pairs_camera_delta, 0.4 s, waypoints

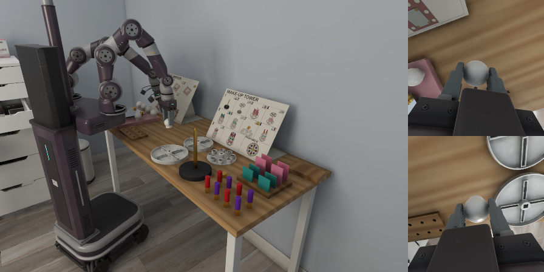R -189 -77 1377, -1 92 39, 61 31 -73, 43. L -252 -165 1581, 19 89 42, 16 39 -91, 44. Base. Camera 600, 1 -92 -40

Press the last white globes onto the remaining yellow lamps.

R: position x=-133 y=-53 z=+78 rotation rx=+0.5 ry=-24.8 rz=-10.2 grip=-10 | L: position x=-125 y=-59 z=+89 rotation rx=+0.2 ry=-19.6 rz=-7.9 grip=-10 | base forward=+0 left=+0 turn_left=+0.0
